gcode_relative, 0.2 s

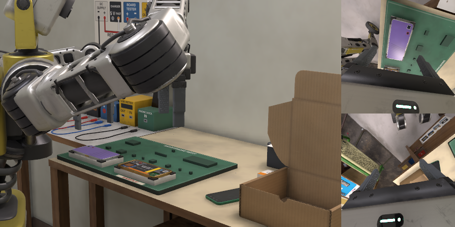R 300 -190 288, 0 0 -100, 0 100 0, 110. L 219 452 127, 0 0 -100, 85 52 0, 110. Base. Camera 50 -1222 521, 23 95 -21, 97 -23 0

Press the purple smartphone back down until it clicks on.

T2 G91 G1 X-0.1 Y0.0 Z7.2
